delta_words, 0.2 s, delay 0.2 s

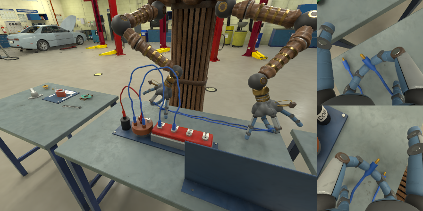R -41 517 893, -50 86 7, 60 29 74, 11, tips 0 -15 161, 125 0 173, 0 15 161, -126 0 173. L 593 517 589, 36 86 -35, -20 -29 -93, 11, tips 0 15 161, 120 0 175, 0 -15 161, -128 0 171. Base. Camera 592, -1 51 86, 100 2 0

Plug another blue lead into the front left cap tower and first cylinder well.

R left 4 up 32 away 2 tipnear 1 cw 4 tipleft 20 close 11t500508494i499500500m500487490r496500497 L right 4 up 31 near 2 tipnear 17 ccw 4 tipright 12 close 11t500493495i495500502m501514491r507500504 B500500500
